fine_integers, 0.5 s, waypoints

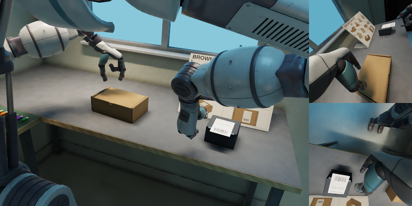R 437 -353 121, 84 -25 -47, -38 33 -86, 27, tips 21 25 153, 22 91 155, 9 55 93. L 631 94 162, -10 -5 -99, -58 81 2, 31, tips 21 -22 153, 21 -94 155, 9 -54 93. Base. Camera -349 -413 575, 86 26 -44, 31 -95 5
43691,-35303,12095,-11348,19133,-9766,2676,2113,2546,15343,2182,9063,15473,866,5460,9318,63070,9404,16232,9264,-28889,254,3097,2093,-2247,15350,2140,-9365,15500,891,-5403,9293,0,0,0

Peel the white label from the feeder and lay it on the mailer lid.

40607,-41112,9923,-13092,15677,-11171,2677,2140,2550,15311,2124,9043,15517,863,5446,9352,65138,10830,16794,4204,-31093,852,3090,2115,-2234,15371,2125,-9324,15495,890,-5407,9308,-2,-2,0
